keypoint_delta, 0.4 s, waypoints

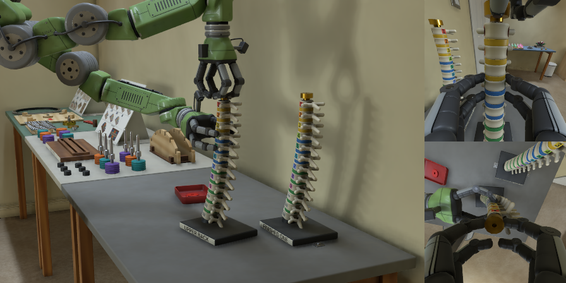R 13 173 1452, 0 100 0, 62 0 -78, 23, tips 19 -20 131, 18 19 131, -18 12 129, -18 -12 129. L 20 272 1471, 53 17 -83, -84 0 -54, 29, tips 18 22 146, 18 -23 146, -18 -24 146, -18 23 146. Base. Camera 520, 0 19 98, 100 1 0

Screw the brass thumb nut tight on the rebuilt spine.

R496500516533500493467500507t500502499i500496498m500503501r500497501 L500501501512498507488498491t500486495i501521492m501522492r501478492 B500499500
